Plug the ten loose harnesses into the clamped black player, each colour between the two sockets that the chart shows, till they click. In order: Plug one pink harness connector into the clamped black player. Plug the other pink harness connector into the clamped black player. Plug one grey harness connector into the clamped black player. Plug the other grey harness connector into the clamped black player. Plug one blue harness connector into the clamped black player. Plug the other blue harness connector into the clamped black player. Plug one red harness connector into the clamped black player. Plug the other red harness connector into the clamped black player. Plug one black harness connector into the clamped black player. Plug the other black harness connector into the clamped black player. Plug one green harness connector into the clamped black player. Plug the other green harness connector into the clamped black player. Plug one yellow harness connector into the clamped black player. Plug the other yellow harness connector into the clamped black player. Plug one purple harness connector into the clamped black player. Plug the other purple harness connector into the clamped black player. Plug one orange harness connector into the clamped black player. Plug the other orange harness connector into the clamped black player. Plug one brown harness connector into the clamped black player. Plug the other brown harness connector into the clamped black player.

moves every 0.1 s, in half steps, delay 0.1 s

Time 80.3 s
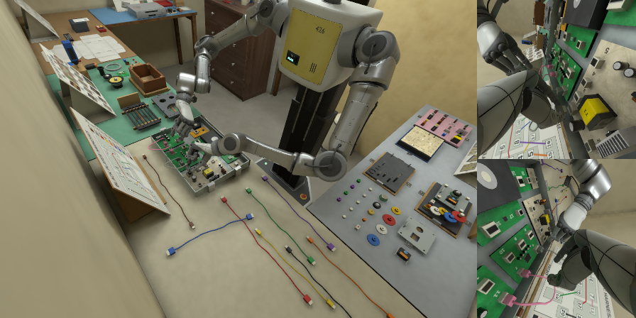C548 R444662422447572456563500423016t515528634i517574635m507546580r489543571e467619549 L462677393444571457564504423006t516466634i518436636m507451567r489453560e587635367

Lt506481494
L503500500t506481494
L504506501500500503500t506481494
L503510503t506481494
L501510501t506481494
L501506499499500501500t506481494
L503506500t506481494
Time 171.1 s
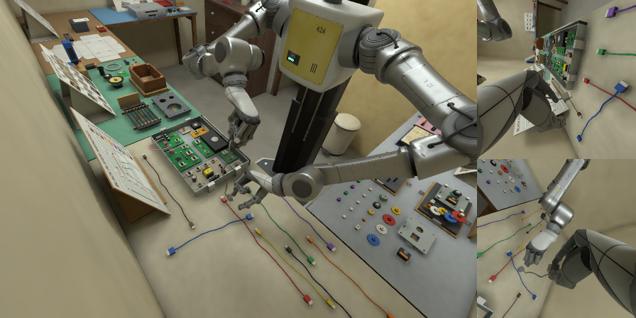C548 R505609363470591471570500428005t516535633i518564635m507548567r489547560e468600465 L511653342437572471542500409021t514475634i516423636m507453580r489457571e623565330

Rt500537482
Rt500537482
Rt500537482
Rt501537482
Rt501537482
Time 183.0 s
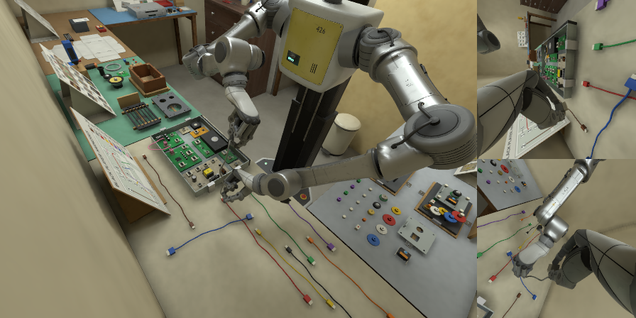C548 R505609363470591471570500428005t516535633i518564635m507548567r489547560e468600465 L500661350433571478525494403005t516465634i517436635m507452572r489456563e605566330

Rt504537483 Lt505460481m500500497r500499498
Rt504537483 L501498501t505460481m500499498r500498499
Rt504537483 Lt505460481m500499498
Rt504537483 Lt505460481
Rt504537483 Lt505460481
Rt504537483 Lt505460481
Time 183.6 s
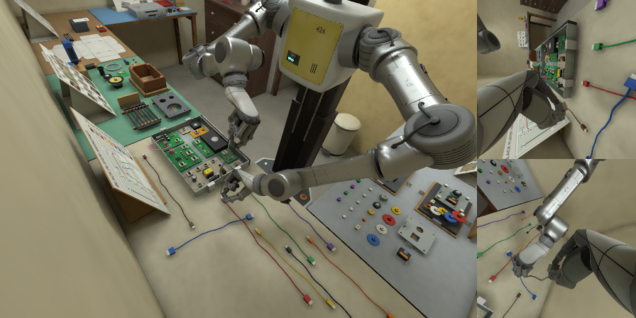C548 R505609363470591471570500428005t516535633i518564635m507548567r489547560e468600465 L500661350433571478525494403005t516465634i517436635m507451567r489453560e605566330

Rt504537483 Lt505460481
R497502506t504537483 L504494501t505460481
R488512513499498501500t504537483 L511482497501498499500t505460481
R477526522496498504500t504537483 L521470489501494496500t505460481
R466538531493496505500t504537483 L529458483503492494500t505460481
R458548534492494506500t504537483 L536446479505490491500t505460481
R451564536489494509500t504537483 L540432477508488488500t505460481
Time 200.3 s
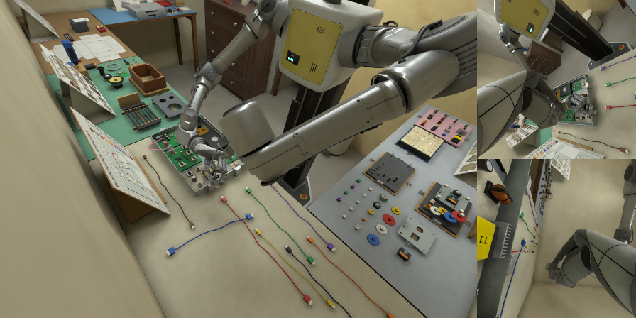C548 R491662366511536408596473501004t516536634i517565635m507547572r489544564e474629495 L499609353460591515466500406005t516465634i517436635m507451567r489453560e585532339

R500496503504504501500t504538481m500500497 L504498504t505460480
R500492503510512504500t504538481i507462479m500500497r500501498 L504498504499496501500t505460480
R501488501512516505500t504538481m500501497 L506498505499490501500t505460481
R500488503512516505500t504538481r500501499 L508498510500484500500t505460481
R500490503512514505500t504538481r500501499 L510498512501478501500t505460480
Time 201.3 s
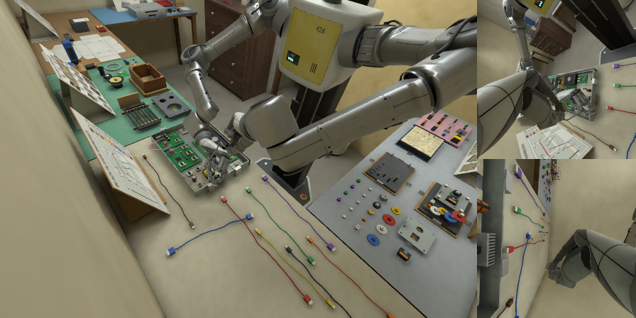C548 R490660366489552416595481475004t516536633i518565635m507548568r489546560e460612497 L502609356458591501497500400005t516465634i517436635m507451567r489453560e597528337

R506488503510512504500t504538481e507516504 L508496518500468500500t505460480
R507488504510514504500t504538481 L508496521500464503500t505460480
R506488503510516504500t504538481 L508498524500462503500t505460480
R499490501510518504500t504538481 L508496521500462500500t505460480
R499490501510516504500t504538481 L505498521500466500500t505460480
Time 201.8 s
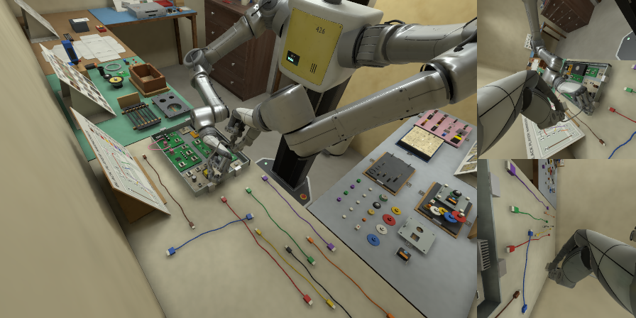C548 R490658366477560424592487463004t516536633i518565635m507548568r489546560e462617498 L504609360459590487530500404005t516465634i517436635m507451567r489453560e606525337

R497492500512516505500t504538481 L502498518500468500500t505460480
R499492499512516505500t504538481 L501498517500472500500t505460480
R500492500513518504500t504538482 L502496515499478501500t505460480
R499490501512516505500t504538482 L502496513499484501500t505460480
R500488500510516504500t504538481 L502498510500488500500t505460481
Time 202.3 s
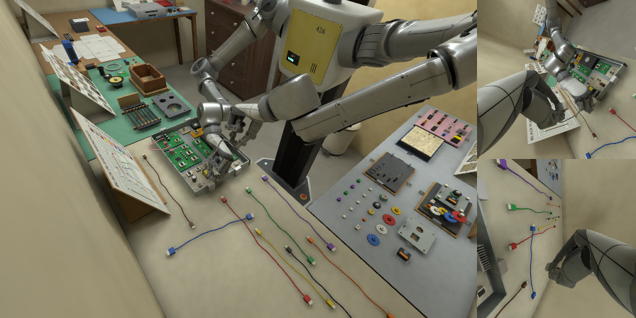C548 R489656366464567435586496448005t516536633i518565635m507548568r489546560e469625496 L505609363464590477553500415005t516465634i517436635m507451567r489453560e608519339

R500490500510514504500t504538481 L499498507500494500500t505460480
R501496501506508503500t504538481 Lt505460480
Rt504538481 Lt505460480
Rt504538482 Lt505460480
Rt504538482 L502498504t505460480
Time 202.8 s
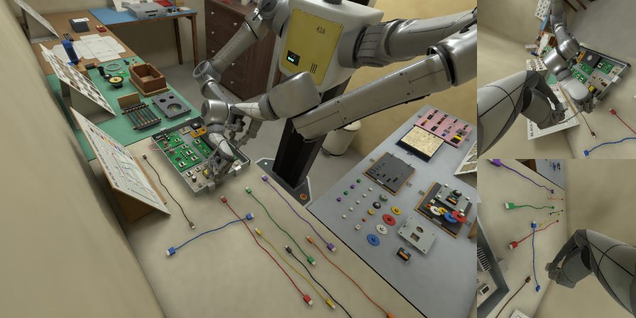C548 R488655366458570442581500442005t516536633i518565635m507548568r489546560e472627493 L505609364465590476557500418005t516465634i517436635m507451567r489453560e607518340

R495496509t504538481 L497500506499498501500t505460480
R481496523500502500500t504538481 L489502509497498503500t505460480
R466494540500504500500t504538481 L478506515496498504500t505460480
R452492556500506500500t504538482 L467510524496498507500t505460480
R439490566500508500500t504538482 L459514527493498510500t505460480
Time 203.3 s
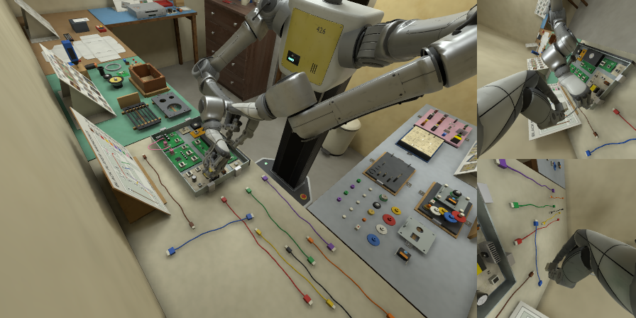C548 R483654371457570443580501440005t516536633i518565635m507548568r489546560e470627498 L501610365463589474558500418005t516465634i517436635m507451567r489453560e605519340

R433490574500510500500t504538482 L452522526492498512500t505460480
R433490574500510500500t504538481 L447532525491498513500t505460480
R438492568500510500500t504538481e489490566 L444546519489496515500t505460480
R446496559500512500500t504538482e497496557 L441560511488496516500t505460480
R456498552500514500500t504538482 L438576506488496516500t505460480
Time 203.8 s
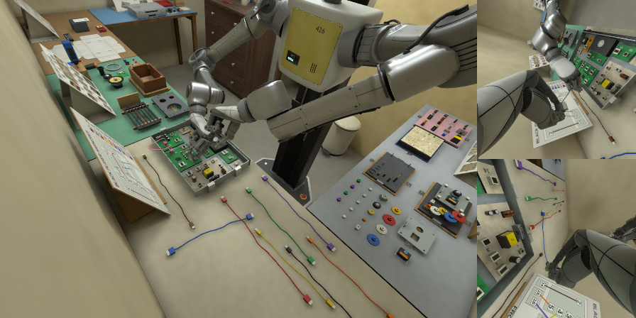C548 R466652390452570447575500433005t516536633i518565635m507548568r489546560e465623517 L487619370455582466560500420005t516465634i517436635m507451567r489453560e592527339

R461498543500514500500t504538482 L438586503487496518500t505460480
R466500540500514500500t504538482 L439592501487496518500t505460480
R469500537499512501500t504538482 L443594500489496517500t505460480
R473504532500510503500t504538482 L450598501492496515500t505460480
R478504524501508501500t504538482 L462602500493498510500t505460480
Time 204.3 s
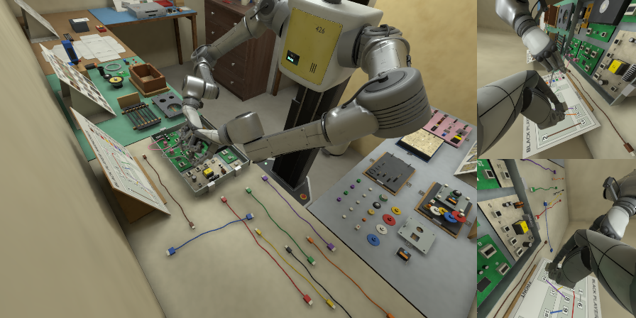C548 R455653401446569452566500425005t516536634i518565635m507548568r489546560e466624528 L470643370446572456563500422005t516465634i517436635m507451567r489453560e577554337

R487508518t504538482 L473606500495498509500t505460480e484628518
R492512512500502500500t504538482 L484604499t505460480
R495514509t504538482 L492594500t505460480
R499514504t504538482 L496580499t505460480
R502512504t504538482 L500564500t505460480
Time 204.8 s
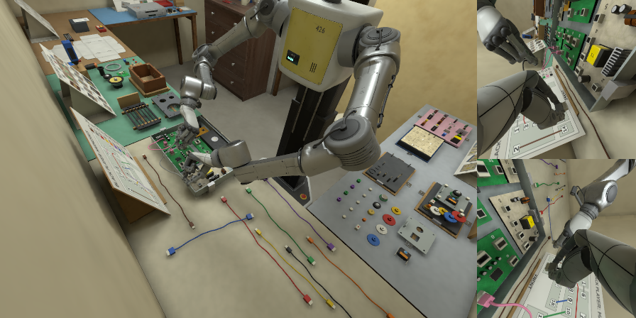C548 R451656404445570454564500423005t516536634i518565635m507548568r489546560e467624532 L464669370444568453564500423005t516465634i517436635m507451567r489453560e573584342

R503510503t504538482 L503548500t505460480
R501508501t504538482 L503530500t505460480
Rt504538482 L501518501t505460480
R501500501t504538482 Lt505460480
Rt504538482 Lt505460480
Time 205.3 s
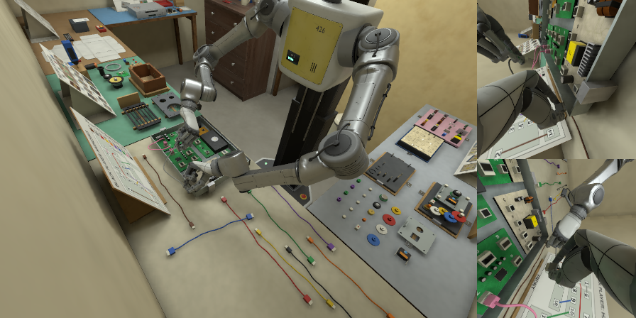C548 R451658405445570454564500423005t516536634i518565635m507548568r489546560e468625533 L463679369444568453564500423005t516465634i517436635m507451567r489453560e575598345

Rt504538482 Lt505460480
R503498500t504538482 L503498500t505460480
Rt504538482 Lt505460480
Rt504538482 Lt505460480
Rt504538482 Lt505460480
Rt504538482 Lt505460480
R503498500t504538482 Lt505460480
Rt504538482 L503496500t505460480
R503498500t504538482 Lt505460480
Rt504538482 Lt505460480
Rt504538482 Lt505460480
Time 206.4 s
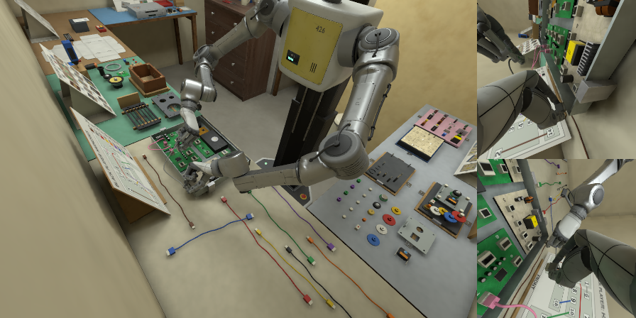C548 R452659405445570454564500423005t516536634i518565635m507548568r489546560e468625532 L463679369444568453564500423005t516465634i517436635m507451567r489453560e576598345

Rt504538482 Lt505460480
Rt504538482 Lt505462482i508538479
Rt504538482 L504498504t504469487i506531485
Rt504538482 L509498508499502499500t503476491i504524490
Rt504538482 L509498508t502481494i503520493
Rt504538482 L509496505500500500500t502484495i500517493
Rt504538482 L509494508t502487496i497516494
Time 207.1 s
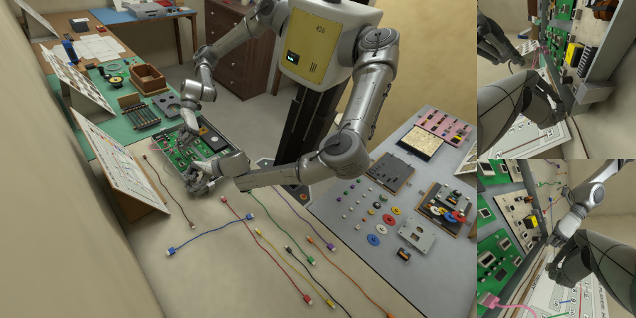C548 R451659404445570454564500423005t516536634i518565635m507548568r489546560e468625532 L464679370444568453563500423006t516466634i519435636m507451567r489453560e576597345

Rt504538482 L507492507t502487496i501513495
Rt504538482 L507494507t502488497i502512496
Rt504538482 L507494507t502489497
Rt504538482 L507494507i502511497
Rt504538482 L507496507t502490498
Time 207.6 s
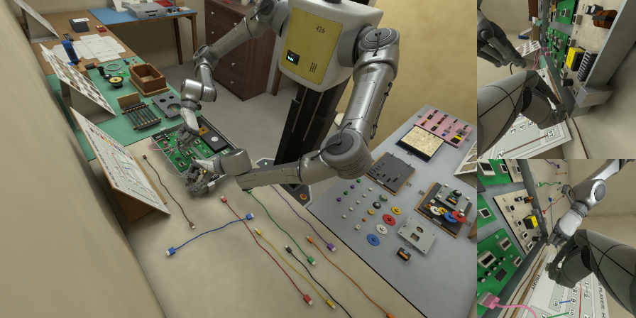C548 R452659405445570454564500423005t516536634i518565635m507548568r489546560e468625532 L466678371444568453564500423007t516466634i517435636m507451567r489453560e576596344

Rt504538482 L507496507
Rt504538482 L509496505i501510497
Rt504538482
Rt504538482 Lt502490497
Rt504538482
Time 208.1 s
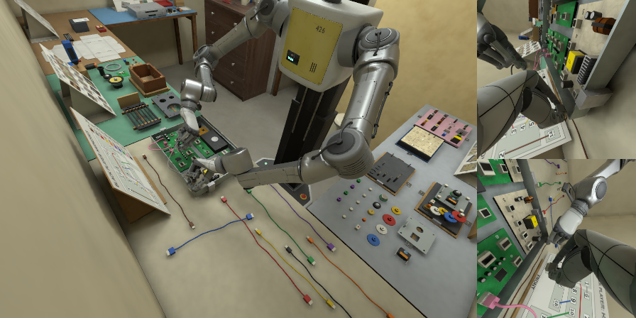C548 R452659405445570454564500423005t516536634i518565635m507548568r489546560e468625532 L467677372444568453564500423007t516467634i517435636m507451567r489453560e576595344

Rt504538482
Rt504538482 Lt502491498
Rt504538482
Rt504538482 Lt502488497i502511496m500500501r500501500
Rt504538482 Lt503477492i504523491m500501502r500501502
Rt504538482 Lt505464484i507535482
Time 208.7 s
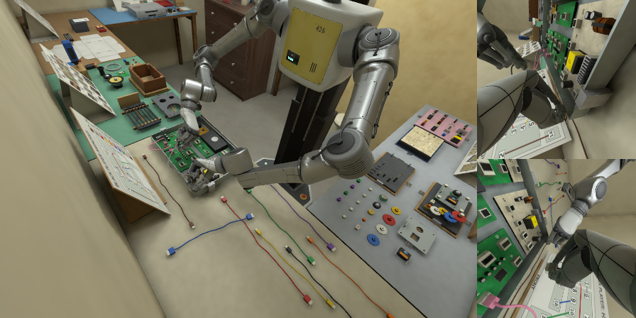C548 R452659405445570454564500423005t516536634i518565635m507548568r489546560e468625532 L467677372444568453564500423007t516467634i517435636m507452568r489453560e576595344

Rt504538482 Lt506459480i508539478m500500501r500500501
Rt504538482 Lt506459480i509540478m500499500r500500499
Rt504538482 Lt506460480m500499499
Rt504538482 Lt506460480
Rt504538482 L501496501t506461480i509540477
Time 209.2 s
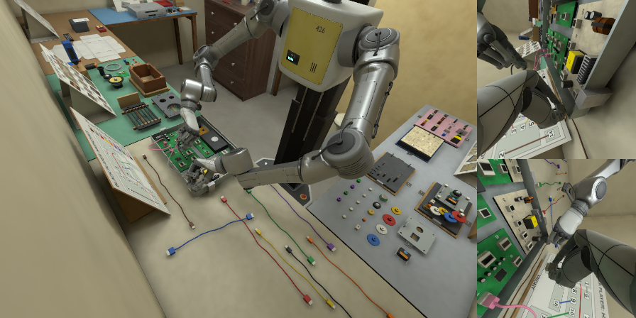C548 R452659404445570454564500423005t516536634i518565635m507548568r489546560e468625532 L467677372444568453564500423005t516465634i517435636m507451568r489454561e576595344

Rt504538482 Lt506461480
Rt504538482 L499488501t506461481
Rt504538482 L499478499t506461481
Rt504538482 L499460499t506461481e487460491
Rt504538482 L500444500t506461481e484442488
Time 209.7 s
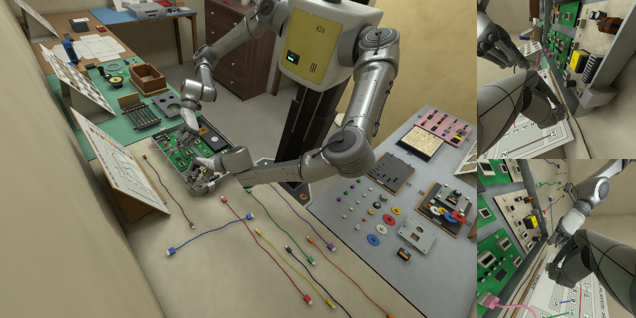C548 R452659405445570454564500423005t516536634i518565635m507548568r489546560e468625532 L466675372444568454564500423005t516464634i517435636m507451568r489454561e576594343

Rt504538482 L500442500t506461481
Rt504538482 L500446500t506461481
Rt504538482 L503464500t506461481
Rt504538482 L501482501t506461481r500499499
R503498500t504538482 L501494501t506461481
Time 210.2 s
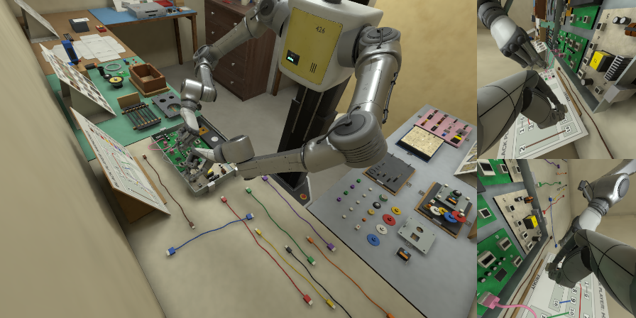C548 R452659405445570454564500423005t516536634i518565635m507548568r489546560e468625532 L466663372444568454564500423005t516464634i517435636m507451568r489454561e574580340

Rt504538482 Lt506461481
Rt504538482 Lt506461481i509541477
Rt504538482 Lt506461481
Rt504538482 Lt506461481
R501498501497498500500t504538482 L507492504504500498500t505461481
R503498503494498500500t504538482 L513484509511502494500t505461481
R502500504494496500500t504538482 L523478519514504494500t505461481
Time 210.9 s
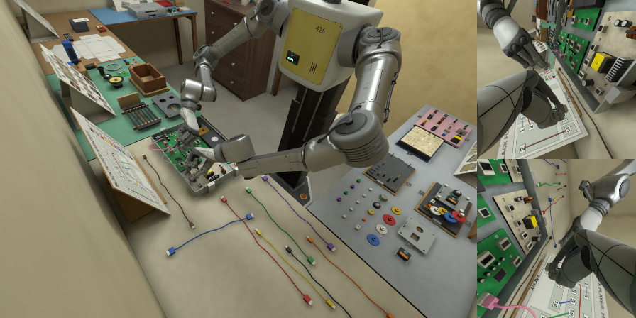C548 R452658404445569453565499424005t516536634i518565635m507548568r489546560e468625533 L467662372444570455564501423005t516464634i517435636m507451568r489453560e574579340

R502502504494496500500t504538482 L534480531514502494500t505461481
R503514503496496499500t504538482 L540490536511502494500t505461481
R503530503t504538482 L541500535t505461481
R503546503t504538482 L532508530t505461481
R501554501t504538482 L522512520t505461481
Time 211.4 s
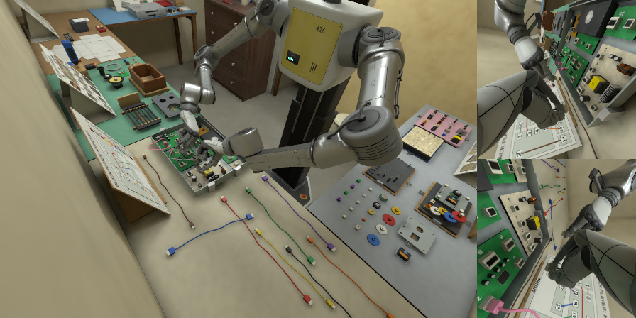C548 R452663405447568449567496426005t516536634i518565635m507548568r489546560e469626535 L476660380447576463562505422005t516464634i517435636m507451568r489453560e578575338

R501552501t504538482 L512510511t505461481e499506501
R504546501t504538482 L506506505501500499500t505461481e494504503
R503536503t504538482 Lt505461481e499506501
R501522501t504538482 Lt505461481
R501510501t504538482 Lt505461481
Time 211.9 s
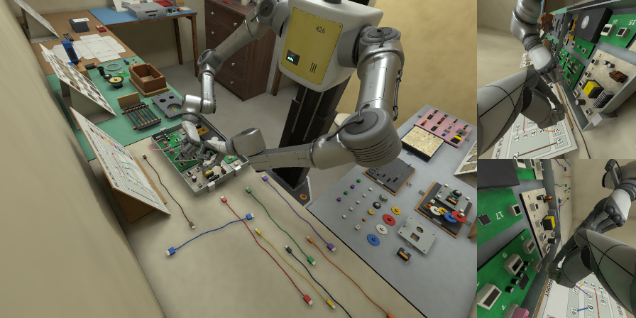C548 R452676405447568449567496426005t516536634i518565635m507548568r489546560e473631534 L477662382447577463562505422005t516464634i517435636m507451568r489453560e578576338

R503502500t504538482 Lt505461481
Rt504538482 Lt505461481
Rt504538482 Lt505461481
Rt504538482 Lt505461481
Rt504538482 Lt505461481
R501498501t504538482 Lt505461481
R501502501499500501500t504538482 Lt505461481
R503508503t504538482 Lt505461481
R503510503500500503500t504538482 Lt505461481
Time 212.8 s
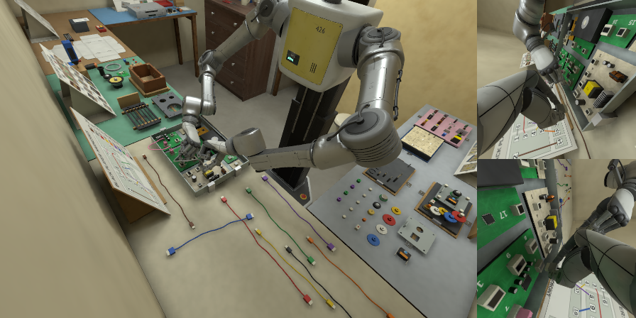C548 R452677405447567449567496426005t516536634i518565635m507548568r489546560e473632534 L477662382447577463562505422005t516464634i517435636m507451568r489453560e578576338

R501508501t504538482 Lt505461481
R501506501t504538482 Lt505461481
R503506500t504538482 Lt505461481
R503508500t504538482 Lt505461481
R501508501t504538482 Lt505461481
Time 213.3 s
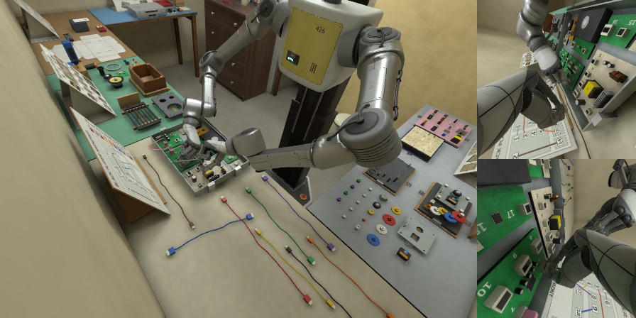C548 R452679405446567449567497426005t516536634i518565635m507548568r489546560e475633533 L477662382447577463562505422005t516464634i517435636m507451568r489453560e578576338

R501510501t504538482 Lt505461481
R501512501t504538482 Lt505461481
R501512501t505538482 Lt505461481
Rt505538482 Lt505461481
Rt505538482 Lt505461481
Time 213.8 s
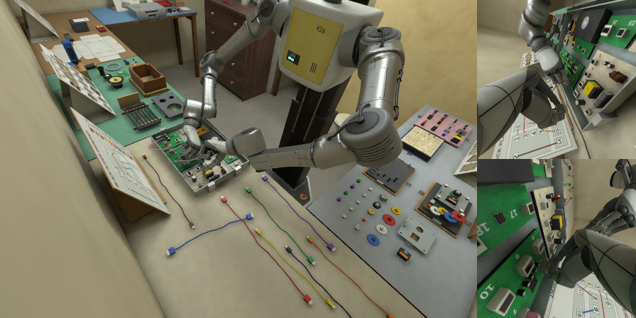C548 R452680405446566448567497426004t516536633i517565635m507548568r489546560e475633533 L478662382447577463562505422005t516464634i517435636m507451568r489453560e578576338

Rt505538482 Lt505461481
Rt505538482 Lt505461481
R501512501t505538482 Lt505461481
R500514500t505538482 Lt504461481
R499516501t505538482 Lt504461481
R497518500t505538482 Lt504461481
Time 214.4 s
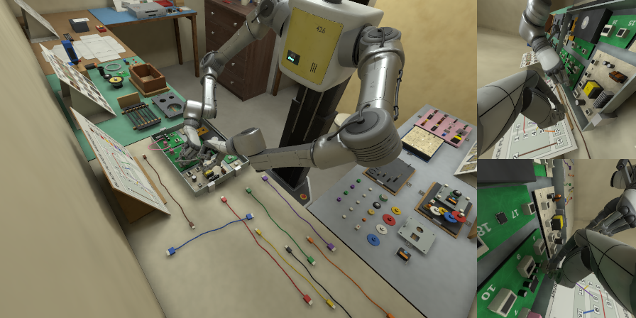C548 R452681405446566448567497426005t516536633i517565635m507548568r489546560e475634533 L478662382447577463562505422005t516464634i517435636m507451568r489453560e578576338

R500516500t505538482 Lt504461481i509541476
Rt505538482 Lt504461481
R503512503t505538482 Lt504461481
Rt505538482 Lt504461481
Rt505538482 Lt504461481
Rt505538482 Lt504461481
R503510503t505538482 Lt504461481
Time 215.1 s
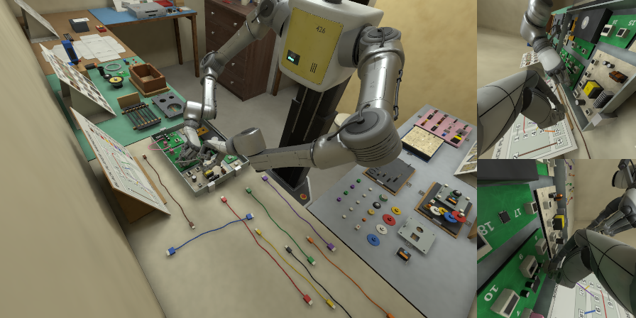C548 R452682405446566448567497426005t516536634i517565635m507548568r489546560e476634533 L478662382447577463562505422005t516464634i517435636m507451568r489453560e578576338

R501506501t505538482 Lt504461481
R501500501t503533486i506467483 Lt504461481
R501498501t501514496i502485495 Lt504461481
Rt500499500i499500500 Lt504461481
Ri500501500 Lt504461481
Lt504461481
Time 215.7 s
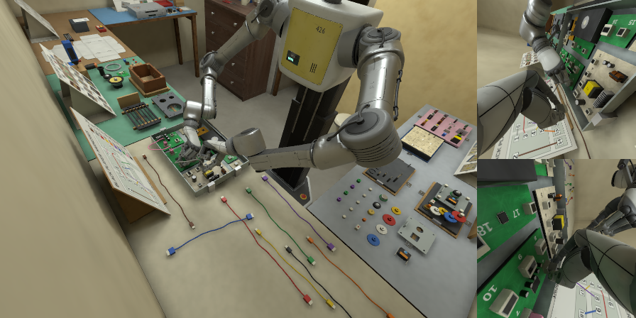C548 R452682405446567449567497426007t516534634i517566636m507548568r489546560e475634533 L478662382447577463562505422005t516464634i517435636m507451568r489453560e578576338

Rt500500499i500500499 Lt504461481
Rt500498500i500501500 Lt504461481
Rt499494500i500505500m500500502r500499502 Lt504461481
Ri500507500m500499505r500499506 Lt504461481
Ri499505500m500499504r500498508 Lt504462481
Rt500499500i499501500m500499508r500498507 Lt504462481
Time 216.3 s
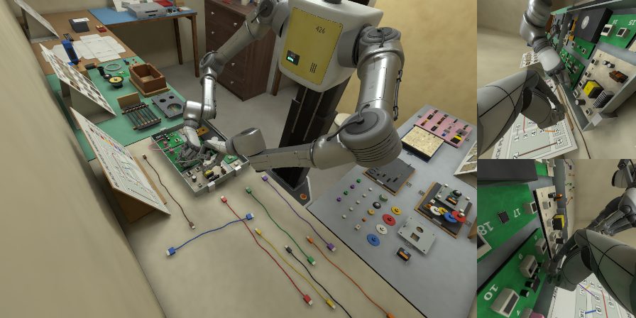C548 R452682405446567449567497426016t515528634i517573635m507548571r489545564e475633533 L477662382447577463562505422005t516465634i517435636m507451568r489453560e578576338

R507494504m500500507r500499505 Lt504461481
R512486508m500500503 Lt504461481
R518468513m500500502 Lt504461481
R522452517m500500502r500500501 Lt504462481
R517438526 L496500507t504462481
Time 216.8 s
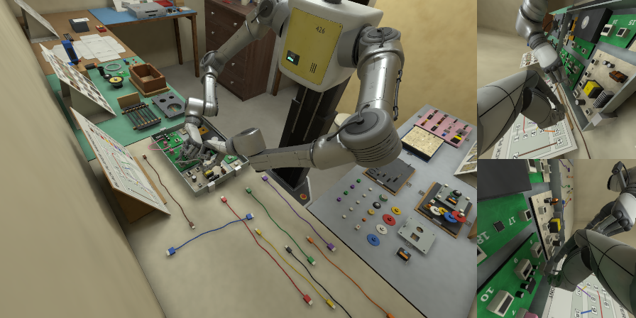C548 R454677407446567449567497426016t515527634i516573635m507547578r489544571e476633535 L477662382447577463562505422005t516465634i517435636m507451568r489453560e578576338

R507432534501502499500m499500502e484476529 L485502513t504461481
R486440542506504497500e473462532 L467508524t504461481e460510520
R464454548508504497500e465448533 L451514536t504462481e445516531
R451470547507504495500 L445524542499500501500t504462481e441530538
R454482542507504495500 L449534538t504462481e452542538
